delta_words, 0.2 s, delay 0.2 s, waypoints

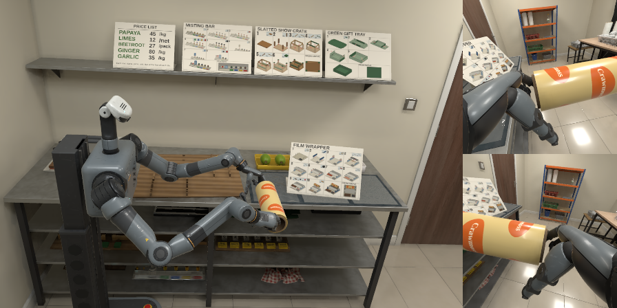R 213 970 1318, 12 85 51, 99 -12 -5, 67, tips 17 -13 122, 28 97 125, 6 44 75, -13 40 67. L 188 969 1605, 17 85 -50, -98 9 -18, 72, tips 17 13 122, 29 -107 123, 6 -44 75, -13 -40 67. Base. Camera 1131, 2 43 90, 100 -6 0

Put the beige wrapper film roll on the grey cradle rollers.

R left 2 up 5 away 2 ccw 1 tipright 1 close 1t500501500i500499500m500500500r500500500 L left 1 up 4 near 3 tipright 1 close 1t500500500i501495498m500501500r500500500 B491500500
